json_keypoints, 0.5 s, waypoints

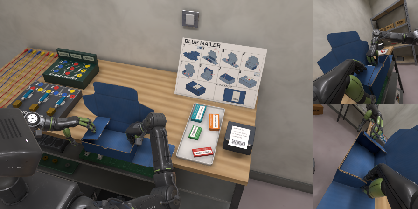R 525 -108 867, 6 1 -100, 21 98 2, 0, tips 14 41 124, 21 54 125, 4 54 125, -12 53 122, -26 52 109. L 446 94 931, 5 -56 -83, -63 62 -47, 80, tips 15 1 124, 21 -93 126, 4 -95 126, -12 -95 121, -28 -96 107. Base. Camera -247 -487 1868, 70 25 -67, 31 -95 -3
{"right": {"points": [516.9, -108.7, 987.2, 522.6, -117.4, 867.2, 526.7, -97.8, 867.6], "thumb": [14.3, 40.6, 123.8], "index": [20.6, 54.2, 124.9], "middle": [3.8, 54.3, 125.3], "ring": [-12.1, 53.3, 121.9], "little": [-25.7, 51.8, 109.4]}, "left": {"points": [439.6, 161.5, 1029.6, 414.8, 125.3, 907.3, 477.5, 62.9, 953.8], "thumb": [15.1, 0.5, 124.1], "index": [20.9, -93.5, 125.6], "middle": [3.6, -95.3, 125.7], "ring": [-12.4, -94.8, 121.2], "little": [-27.6, -95.6, 106.8]}, "base": [0.0, 0.0, 0.000]}

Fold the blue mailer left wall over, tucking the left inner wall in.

{"right": {"points": [521.4, -111.0, 965.4, 520.0, -122.5, 845.5, 524.2, -102.8, 845.3], "thumb": [16.6, 46.9, 122.0], "index": [20.4, 50.2, 123.6], "middle": [4.0, 52.5, 124.3], "ring": [-12.5, 50.4, 120.0], "little": [-26.8, 50.8, 109.2]}, "left": {"points": [452.8, 164.7, 1020.9, 443.0, 135.9, 895.0, 483.4, 63.4, 946.2], "thumb": [15.1, 0.1, 124.1], "index": [20.8, -93.4, 125.6], "middle": [3.6, -90.8, 125.6], "ring": [-12.3, -94.4, 121.2], "little": [-27.6, -95.7, 106.4]}, "base": [-0.3, 0.0, 0.000]}
